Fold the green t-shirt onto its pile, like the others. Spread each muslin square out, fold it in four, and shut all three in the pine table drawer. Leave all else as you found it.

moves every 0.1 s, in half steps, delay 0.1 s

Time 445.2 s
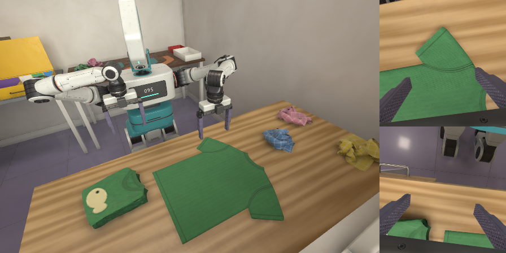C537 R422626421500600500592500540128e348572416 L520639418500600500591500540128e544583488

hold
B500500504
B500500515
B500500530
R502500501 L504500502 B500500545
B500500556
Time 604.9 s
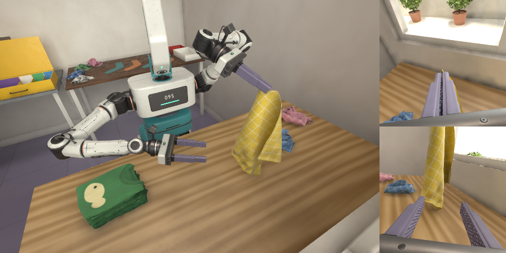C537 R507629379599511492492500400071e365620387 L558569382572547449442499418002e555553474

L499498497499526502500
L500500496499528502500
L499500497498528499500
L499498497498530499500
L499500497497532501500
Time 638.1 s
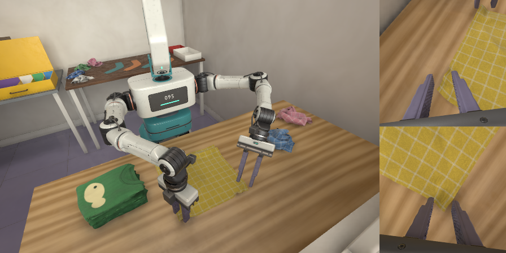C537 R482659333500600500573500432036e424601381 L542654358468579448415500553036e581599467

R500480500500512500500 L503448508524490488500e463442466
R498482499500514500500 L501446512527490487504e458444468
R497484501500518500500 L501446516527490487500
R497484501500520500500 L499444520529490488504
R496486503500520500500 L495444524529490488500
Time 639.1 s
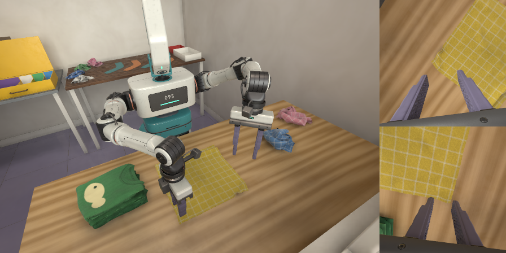C537 R480651334500600500548500412036e423596381 L541625369495599489406499535058e556575450

R497496505500512500500 L495472524517494493500
R500498504500508500500 L496480521513494493500
R499500502500504500500 L498488513
L498496504503500499500
R500500500
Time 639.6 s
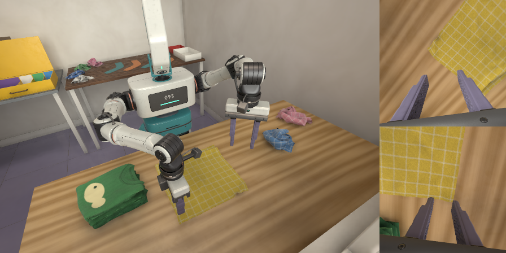C537 R480651335500600500540500409036e421596381 L539619374500600500405500531058e548572446

hold
L501502498
R500502500 L502508496500506500500
R500506500 L504516493500512500497
R502510501 L505522491500516500500
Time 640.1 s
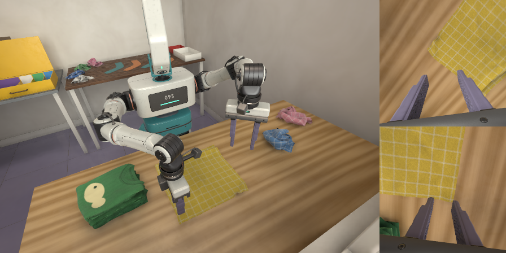C537 R480651335500600500541500409036e421596381 L539621373500600500406500534058e548573446

R503512499 L505524491500520500500
R503514499 L504528488500524500500
R503514499 L505536487500526500495
R503516499 L505542487498530499500
R500516500 L505544487498532499496
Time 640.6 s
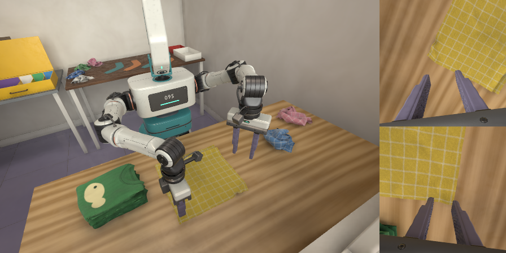C537 R480654335500600500541500409036e421597380 L541629370500600500416500554050e548577443

R500516500 L505546487500532500500
R501518498 L505550487500532500497
R500520500 L505554485500534500500
R502518501 L505554487500534500497
R500516500 L503552486500530500500
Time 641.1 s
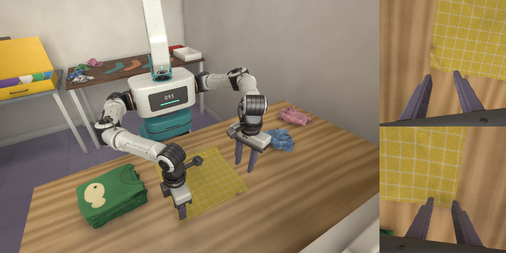C537 R480659335500600500541500409036e421600380 L542641367500600500434500575043e550584441

R500516500 L502552487500526500500
R500516500 L502552487500522500500
R500516500 L503550490500520500500
R500514500 L501548494497516501500
R500512500 L499546497498512499497
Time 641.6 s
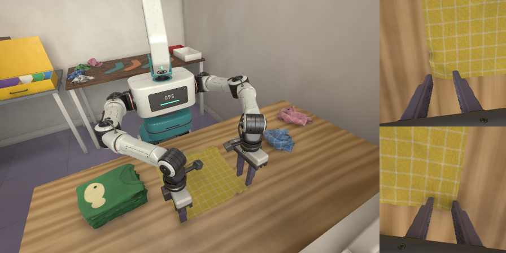C537 R481664335500600500541500409036e420602380 L543657364500600500456500590040e550591438

R500508500 L501542498500506500500
R500506500 L501538498
R500504500 L500524500
hold
hold
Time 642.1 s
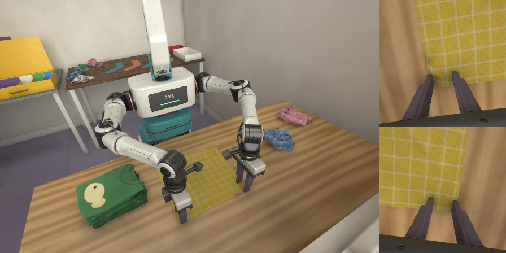C537 R481665335500600500540500409036e420603379 L542665363500600500459500591037e552596438

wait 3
R499502502500500500497 L501504503500500500496
R498502504500500500492 L500504504500500500490
R497502505 L497504505e503492504
R497502505502500501490 L497504505500500500496
R497502505502500501490 L496504507
